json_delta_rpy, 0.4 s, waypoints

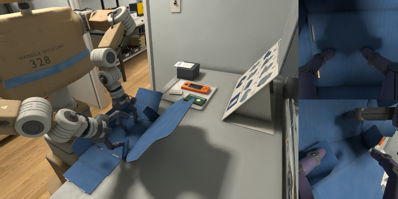R 470 -50 83, 10 75 -66, -14 67 73, 80, tips 0 -49 146, 0 48 147. L 420 44 19, 25 1 -97, 1 -100 -1, 47, tips 0 32 146, 0 -32 147. Base. Camera 839 -388 525, -48 69 -54, 85 53 -8

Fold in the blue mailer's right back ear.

{"right": {"position": {"x": 15.9, "y": 18.6, "z": -24.3}, "rotation": {"roll": 0.1, "pitch": -0.2, "yaw": -0.2}, "grip": 0.63, "thumb": {"thumb_x": 0.0, "thumb_y": 1.1, "thumb_z": 0.1}, "index": {"index_x": 0.0, "index_y": 0.5, "index_z": 0.0}}, "left": {"position": {"x": -0.3, "y": -0.3, "z": -7.3}, "rotation": {"roll": -0.3, "pitch": 0.1, "yaw": -0.1}, "grip": 0.41, "thumb": {"thumb_x": 0.0, "thumb_y": 4.0, "thumb_z": 1.0}, "index": {"index_x": 0.0, "index_y": -0.2, "index_z": 1.1}}, "base": {"forward": 0.0, "left": 0.1, "turn_left": 0.0}}
